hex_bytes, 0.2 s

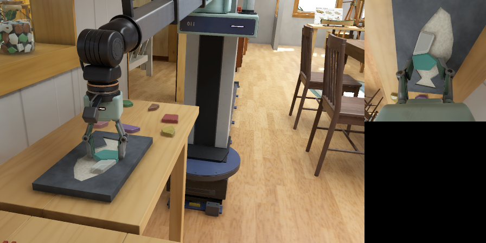R -157 325 636, 0 100 0, -100 0 -1, 55. Camera 357, 1 36 93, 100 -4 0

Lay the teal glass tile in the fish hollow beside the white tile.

7FF80180580080080044A
